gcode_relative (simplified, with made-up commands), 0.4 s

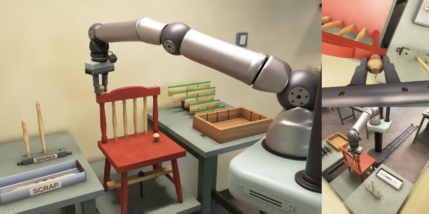R 769 111 280, 8 -2 -100, -4 100 -2, 28. Base. Camera -215 820 585, 65 -70 -30, -74 -68 -1

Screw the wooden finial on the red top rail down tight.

G91 G1 X-0.3 Y-0.2 Z-0.4 A2.6 B1.9 C-45.6 S0.5
